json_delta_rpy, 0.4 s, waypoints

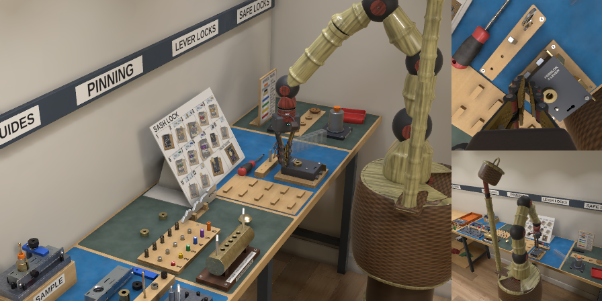R 448 82 65, 0 1 -100, -69 -72 0, 7. Base. Camera -400 2091 1137, 43 -79 -43, -88 -48 0

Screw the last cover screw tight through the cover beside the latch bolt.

{"arm": {"position": {"x": -3.9, "y": -3.1, "z": -0.6}, "rotation": {"roll": -0.1, "pitch": 0.1, "yaw": -54.6}, "grip": 0.00}, "base": {"forward": 0.0, "left": 0.2, "turn_left": 0.0}}
